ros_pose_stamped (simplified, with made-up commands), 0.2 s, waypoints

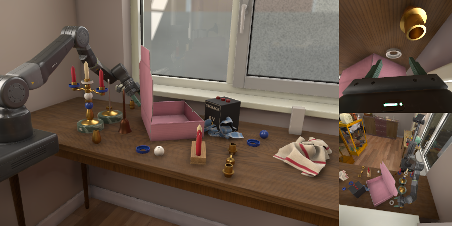R 766 -173 918, 5 -63 -78, 100 8 0, 76. Base. Camera -610 -979 1373, 86 40 -31, 42 -91 2
pose: {position: {x: 0.7658, y: -0.1728, z: 0.9176}, orientation: {x: 0.639, y: 0.693, z: -0.227, w: 0.244}}
gripper: {position: 0.0760}
base: {forward: 0.0000, left: 0.0000, turn_left: 0.000}

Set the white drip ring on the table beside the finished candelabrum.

pose: {position: {x: 0.7659, y: -0.1867, z: 0.9011}, orientation: {x: 0.639, y: 0.693, z: -0.227, w: 0.244}}
base: {forward: 0.0000, left: -0.0001, turn_left: 0.000}
